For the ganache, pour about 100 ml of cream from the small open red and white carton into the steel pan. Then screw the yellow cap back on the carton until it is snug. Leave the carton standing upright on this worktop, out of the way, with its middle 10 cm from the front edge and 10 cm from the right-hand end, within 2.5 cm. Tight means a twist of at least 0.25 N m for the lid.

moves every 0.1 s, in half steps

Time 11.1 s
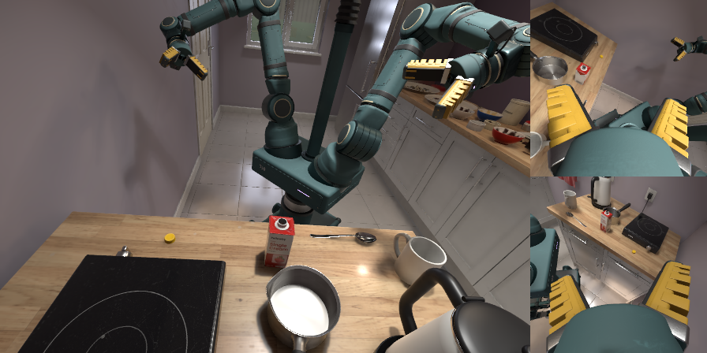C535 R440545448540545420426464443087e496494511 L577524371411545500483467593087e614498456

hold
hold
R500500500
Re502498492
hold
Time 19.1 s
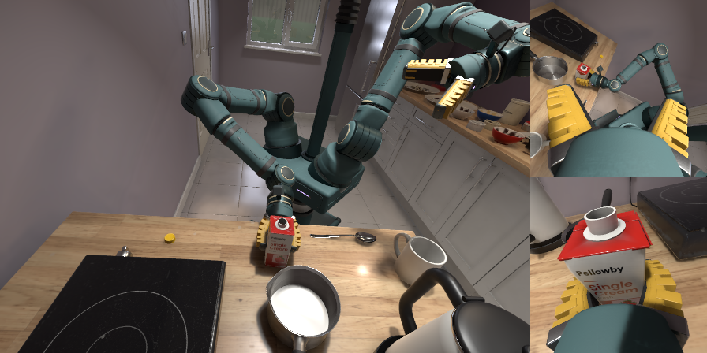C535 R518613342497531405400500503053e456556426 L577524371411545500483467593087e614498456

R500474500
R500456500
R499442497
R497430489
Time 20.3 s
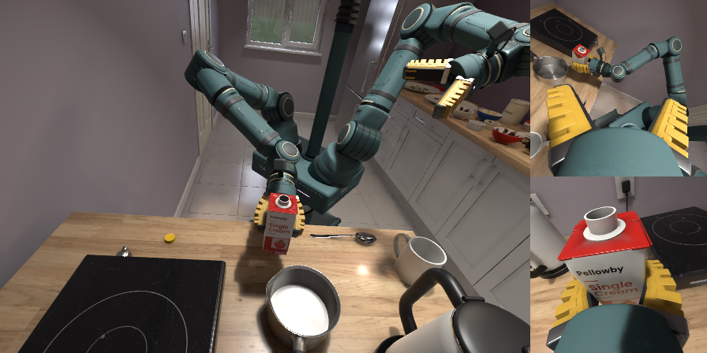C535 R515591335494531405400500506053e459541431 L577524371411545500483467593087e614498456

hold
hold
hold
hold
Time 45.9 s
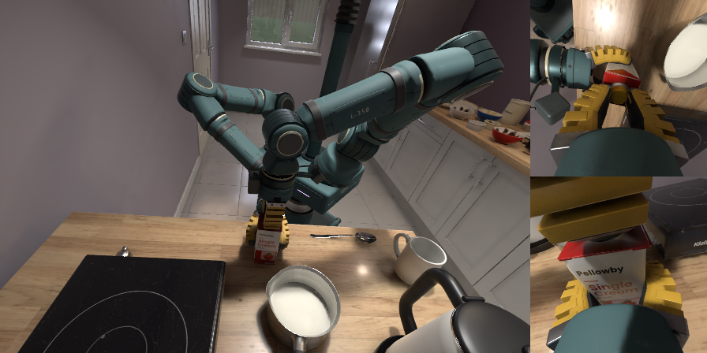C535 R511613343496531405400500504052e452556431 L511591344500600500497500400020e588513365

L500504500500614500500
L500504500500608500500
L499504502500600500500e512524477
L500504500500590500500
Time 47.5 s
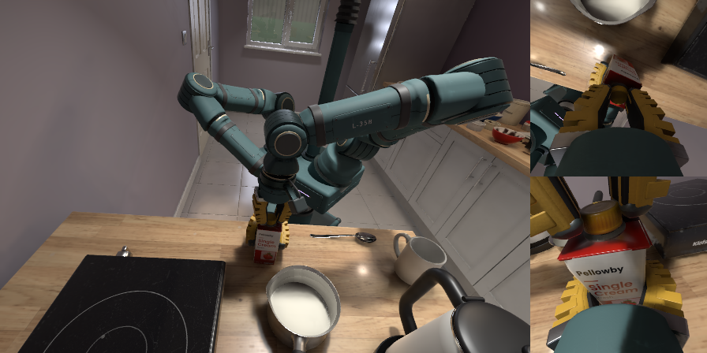C535 R511613343495531405400500505052e452556430 L511591344500600500403500476020e592520358

hold
hold
hold
hold
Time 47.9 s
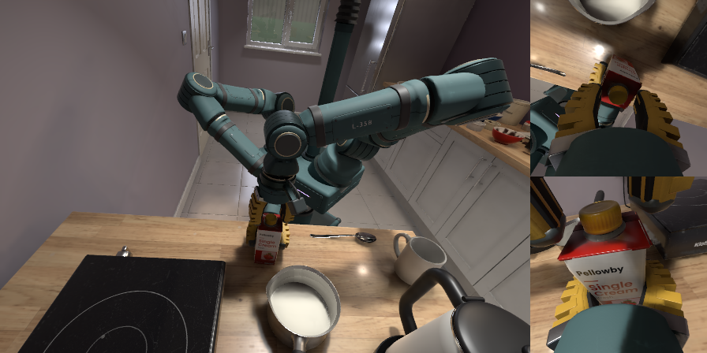C535 R511613343496531405400500504052e452556430 L511591344500600500403500477045e592520358

hold
L500496500
L500486500
L502470501e507492508
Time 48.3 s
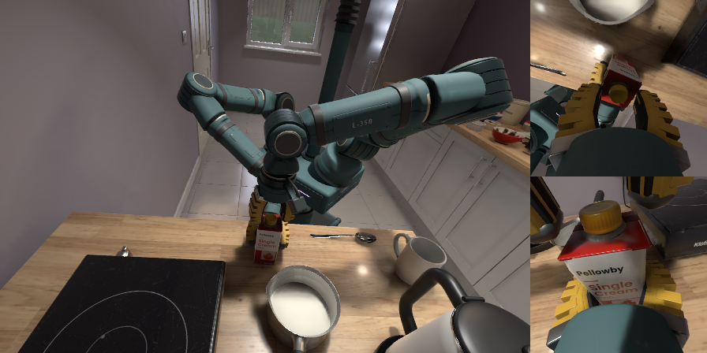C535 R511613343496531405400500504052e452556431 L511590344500600500403500477045e592520358

L505454498496500503500e513484518
R497496501 L514444498493500505506e525470533
R493492501 L525438499488500510500e538454553
R486484502 L537442499483500516515e550444573
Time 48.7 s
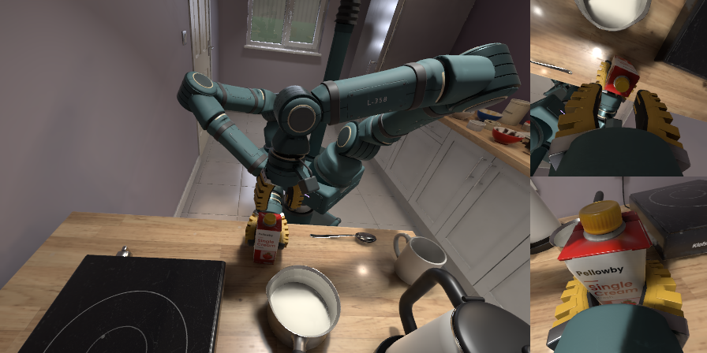C535 R510612343496531405400500504052e452555431 L514579344496600495403495478045e597514365

R477476501 L547452497479500518500e553434597
R470474502 L548462498479500518510e536426622
R465480502500502500500 L537474499484500514500e505430624
R466486505 L526486502488502510500e468434627
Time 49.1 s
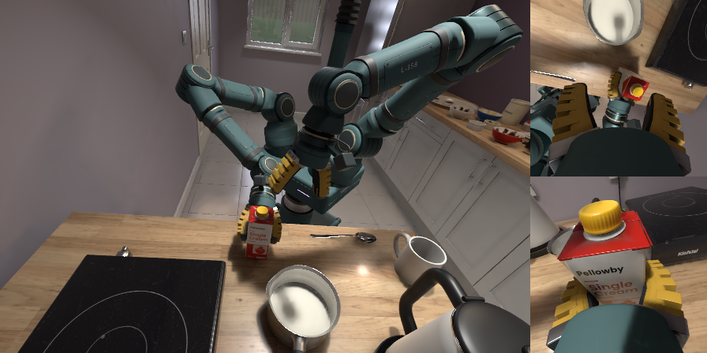C535 R505608344496531405400500504052e450551436 L523571344483597481404479479071e604500388

R467490503 L523488499489502508500e438438637
R469488504 L522486498488500510500e437454623
R454488506500502500500 L528476499485498512508e456472610
R427490510500504500500 L543470495480500517500e481484605
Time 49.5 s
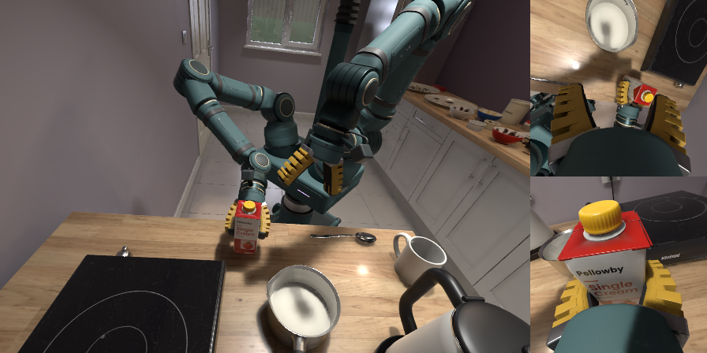C535 R497606345495531405400500505052e447549442 L528568343476593473406471482079e593490414

R405492514500506500500 L549464496476500519505e506492593
R390494517500506500500 L548466498478500520500e522500575
R388496516500506500500 L539476498483500516500
R392498514500506500500 L527486496488500510500
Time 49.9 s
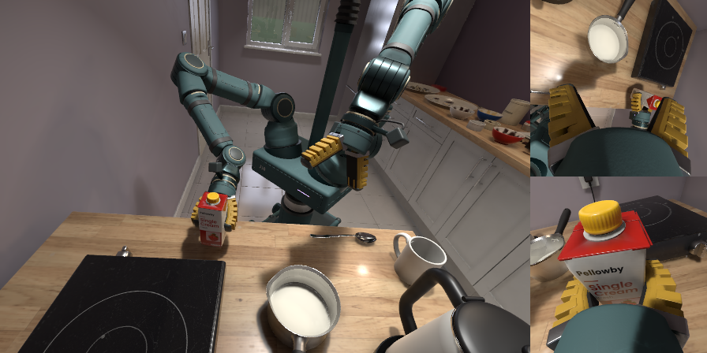C535 R476604348491531405400500509052e440547455 L538561343464584459411456487085e596489430

R391496511500506500500 L514492498493500505500
R387496509500506500500
R390498504500506500500
R389500501500506500500
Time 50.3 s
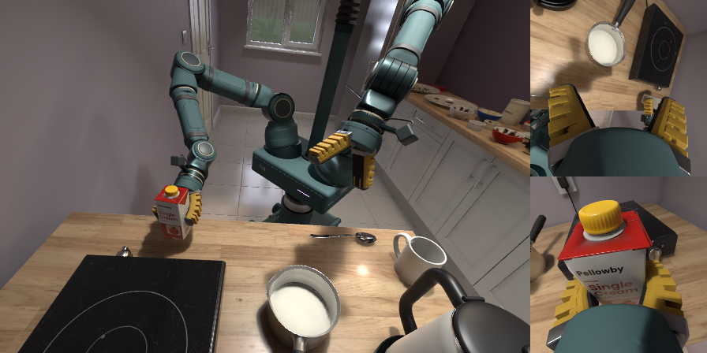C535 R453604350487531406401500514052e436549466 L539560342462582457412453489085e598490432

R388500498498506499500e485520528
R388500498497506501500 L500500500
R391502493499506502500
R391504484500508500500
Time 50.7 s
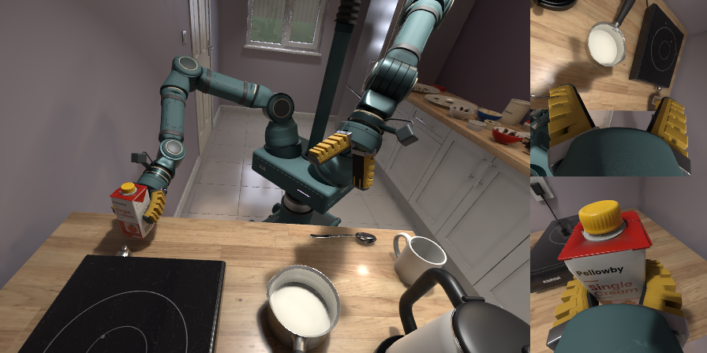C535 R430604349483531406402500518052e433553471 L539560342462582457412453489085e597489432

R397508478500508500500
R405512478500508500500
R422518482500506500500
R441524488
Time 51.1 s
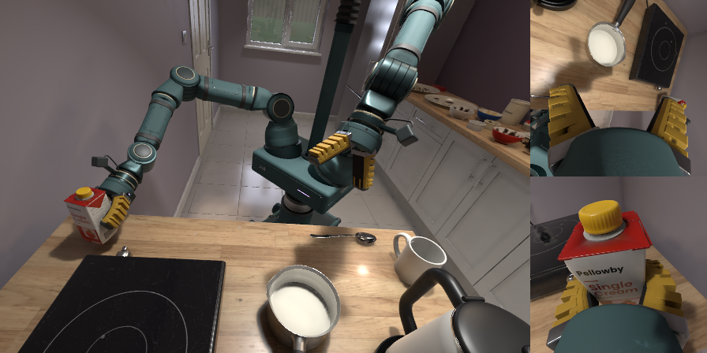C535 R410607345479531407403500522052e431561468 L539560342462582457412453489085e597489432

R457526491
R472526497500502500500
R485520499
R493514501
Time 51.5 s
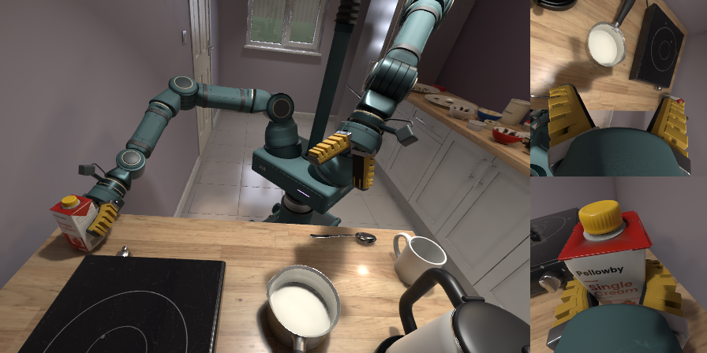C535 R403612344478531408403500523052e431569467 L539560342462582457412453489085e597489432

hold
R500502500
hold
hold
